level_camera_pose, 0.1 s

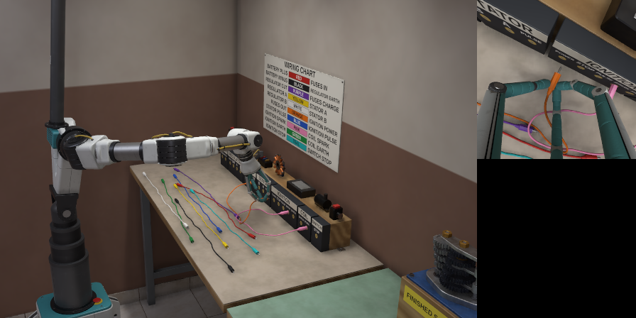R 101 928 2057, 33 94 12, 34 0 -94, 5, tips 0 -18 198, 5 1 200, -2 2 198. Base. Camera 997, 0 34 94, 100 0 0
R525732764533594512534500406005t500500500i500500500m500500500 B500500500

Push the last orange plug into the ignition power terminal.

R528735766533593513535500406019t500515495i476487487m521487489
